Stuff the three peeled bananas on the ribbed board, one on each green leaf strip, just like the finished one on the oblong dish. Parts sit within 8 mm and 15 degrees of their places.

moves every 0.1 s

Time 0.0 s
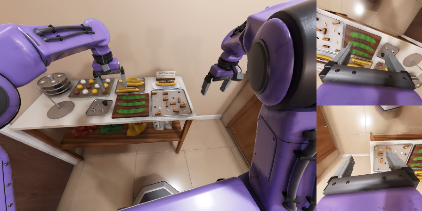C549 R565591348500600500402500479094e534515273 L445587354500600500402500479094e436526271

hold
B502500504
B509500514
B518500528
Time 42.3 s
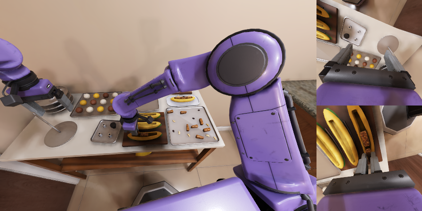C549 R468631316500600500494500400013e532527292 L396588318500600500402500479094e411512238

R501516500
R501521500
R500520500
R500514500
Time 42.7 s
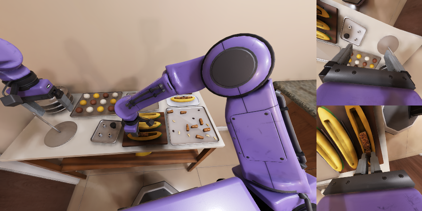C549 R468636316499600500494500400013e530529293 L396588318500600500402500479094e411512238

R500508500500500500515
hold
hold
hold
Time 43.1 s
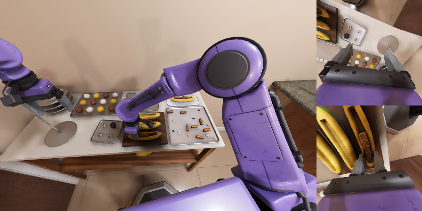C549 R468638316499600500494500400028e530530294 L396588318500600500402500479094e411512238

hold
hold
R500492500
R500486500
R501484500
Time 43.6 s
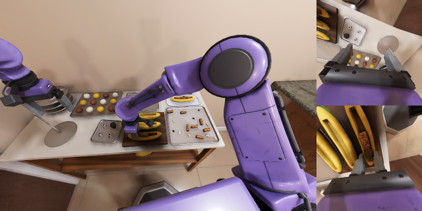C549 R468636316500600501494501400028e530529293 L396588318500600500402500479094e411512238

R504488502
R514493508e515497505
R526497517500499500500
R544499528500497500500
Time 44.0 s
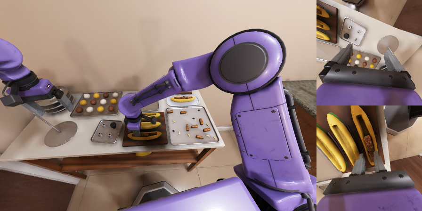C549 R473634319499600501494501400028e535527294 L396589318500600500402500479094e412512238

R558500537500496500500
R569500543500496500500
R574500545500496499500
R575500546500496499500
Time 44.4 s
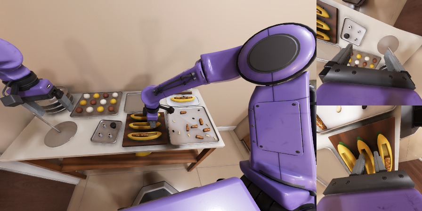C549 R494634332499600500499500400028e550527298 L396589318500600500402500479094e411512238

R576501546500496499500e557510509
R576501547500496499500
R576501548500496499500
R576503548500495499500
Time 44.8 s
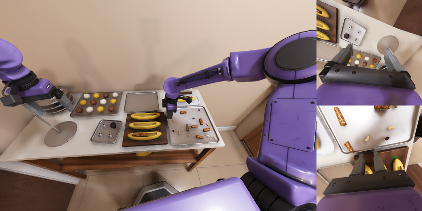C549 R518633346499600500504500400028e567530300 L396588318500600500402500479094e411512238

R574506546500495499500
R566515541500496499500
R554523533500497499500e527526510
R537526523e516522510
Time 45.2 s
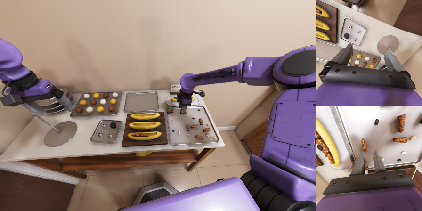C549 R538638359500600499508499400028e579537302 L396588318500600500402500479094e411512238

R521522513
R509513506
R503506502
hold
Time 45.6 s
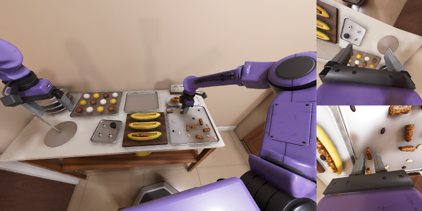C549 R542643361500600500509499400028e582541304 L396589318500600500402500479094e411512238

hold
hold
R499501501500499500500
R498502502
R498506502
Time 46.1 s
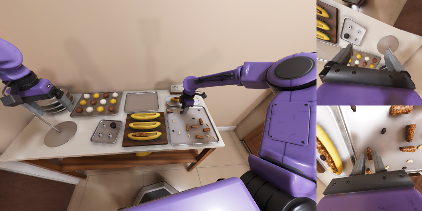C549 R541643361500600500509500400028e582541304 L396588318500600500402500479094e411512238

R499509501501499500500
R499511500
R500511500
hold
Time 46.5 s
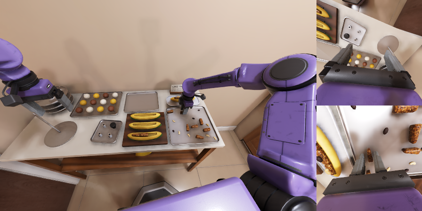C549 R541647362500600500510500401028e581543305 L396588318500600500402500479094e411512238

R500504500
hold
hold
R500500499500500500484
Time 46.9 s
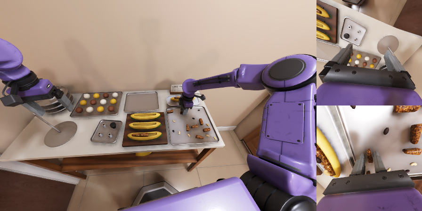C549 R541647362500600500510500401023e581543306 L396588318500600500402500479094e411512238

hold
R500500500
hold
hold
hold
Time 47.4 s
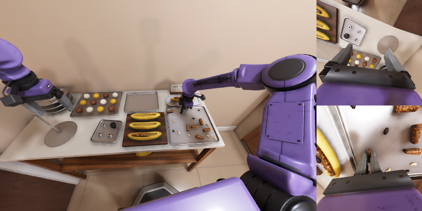C549 R541647362500600500510500401013e581543306 L396588318500600500402500479094e411512238

R500491500
R498481498
R491465492
R481456483
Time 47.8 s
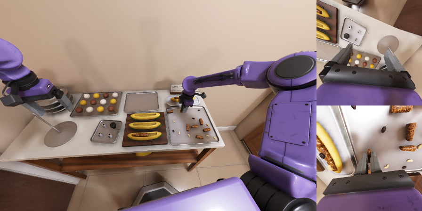C549 R540641360500600501510501401013e581541304 L396588318500600500402500479094e411512238

R466456470500499500500
R452465457499498500500e487472483
R442479447499497500500
R436490443
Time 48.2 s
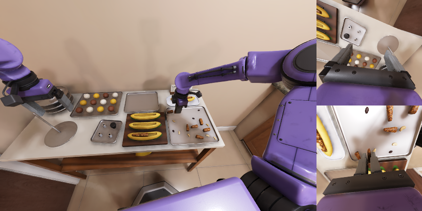C549 R525630348500600501512501401013e577532298 L396589318500600500402500479094e411512238

R434497441499497500500
R433499440
R434500440499498501500
R436500442499498501500e456488492
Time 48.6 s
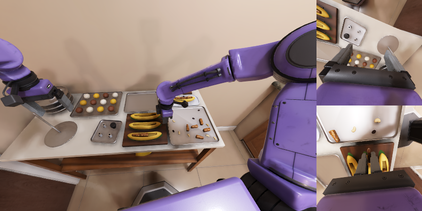C549 R505630330501600500514500401013e564525296 L396589318500600500402500479094e411512238

R445500450499498501500e462492493
R457500461e469496494
R472503474e479499497
R485505486500499501500
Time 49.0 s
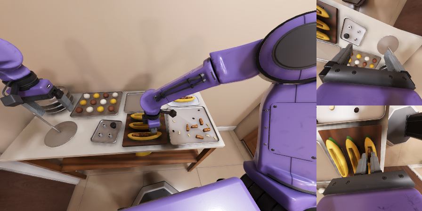C549 R491630318500600500516500401013e553523293 L396589318500600500402500479094e411512238

hold
hold
hold
hold
R499508500
